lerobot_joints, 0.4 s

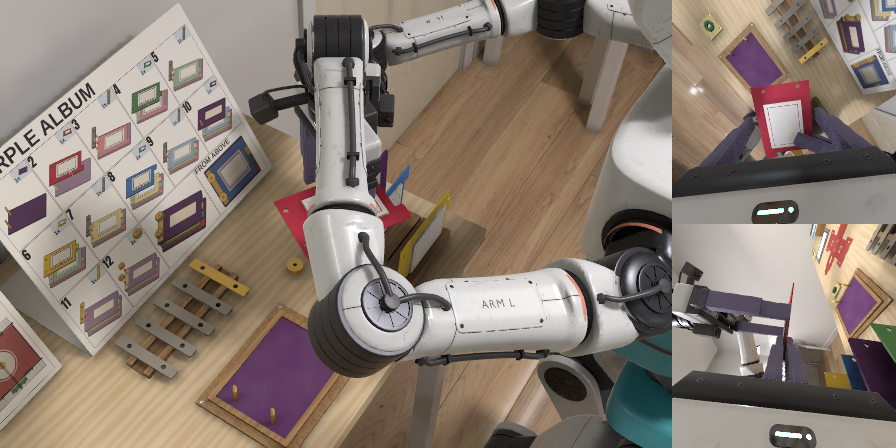R joints 81 1 -92 54 -3 70 -8, 411 213 1026, -55 84 0, 0 0 -100, 5. L joints 124 55 -99 106 113 -102 -64, 407 265 1035, 1 0 -100, 89 -45 1, 114. Torso joints 292. Base. Camera -36 867 1915, 37 -51 -77, -80 -59 0
{"right_j1.pos": 80.9, "right_j2.pos": 1.3, "right_j3.pos": -92.1, "right_j4.pos": 53.6, "right_j5.pos": -3.5, "right_j6.pos": 70.4, "right_j7.pos": -7.5, "right_grip.pos": 4, "left_j1.pos": 123.9, "left_j2.pos": 55.1, "left_j3.pos": -99.3, "left_j4.pos": 106.4, "left_j5.pos": 113.5, "left_j6.pos": -102.2, "left_j7.pos": -64.3, "left_grip.pos": 89, "t1.pos": 291.6, "forward.pos": 0.0, "left.pos": 0.0, "turn_left.pos": 0.0}

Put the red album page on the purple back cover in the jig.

{"right_j1.pos": 81.0, "right_j2.pos": 1.3, "right_j3.pos": -92.1, "right_j4.pos": 53.6, "right_j5.pos": -3.5, "right_j6.pos": 70.4, "right_j7.pos": -7.5, "right_grip.pos": 0, "left_j1.pos": 123.6, "left_j2.pos": 55.6, "left_j3.pos": -99.1, "left_j4.pos": 106.6, "left_j5.pos": 113.4, "left_j6.pos": -101.7, "left_j7.pos": -64.9, "left_grip.pos": 70, "t1.pos": 291.7, "forward.pos": -0.1, "left.pos": 0.0, "turn_left.pos": 0.0}
